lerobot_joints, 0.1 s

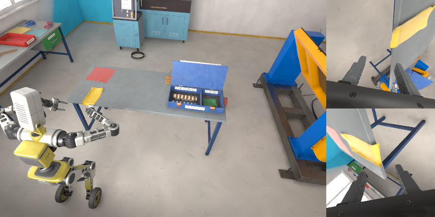R joints 73 56 -82 121 -133 44 156, 505 -112 103, 65 47 -59, -68 1 -73, 59. L joints 76 62 -79 119 -104 45 120, 483 134 118, 49 -55 -67, 66 -26 70, 59. Torso joints 330. Base. Camera -553 -940 1386, 68 8 -73, 15 -99 2
{"right_j1.pos": 72.7, "right_j2.pos": 56.4, "right_j3.pos": -81.5, "right_j4.pos": 120.6, "right_j5.pos": -133.4, "right_j6.pos": 44.3, "right_j7.pos": 155.6, "right_grip.pos": 54, "left_j1.pos": 76.0, "left_j2.pos": 62.0, "left_j3.pos": -78.6, "left_j4.pos": 118.8, "left_j5.pos": -104.5, "left_j6.pos": 45.3, "left_j7.pos": 119.8, "left_grip.pos": 53, "t1.pos": 329.9, "forward.pos": 0.0, "left.pos": 0.0, "turn_left.pos": 0.0}

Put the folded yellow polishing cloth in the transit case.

{"right_j1.pos": 64.3, "right_j2.pos": 55.4, "right_j3.pos": -77.3, "right_j4.pos": 120.6, "right_j5.pos": -146.2, "right_j6.pos": 42.4, "right_j7.pos": 158.2, "right_grip.pos": 57, "left_j1.pos": 73.1, "left_j2.pos": 60.5, "left_j3.pos": -78.3, "left_j4.pos": 118.5, "left_j5.pos": -114.3, "left_j6.pos": 42.8, "left_j7.pos": 133.1, "left_grip.pos": 53, "t1.pos": 332.5, "forward.pos": 0.2, "left.pos": 0.0, "turn_left.pos": 0.0}
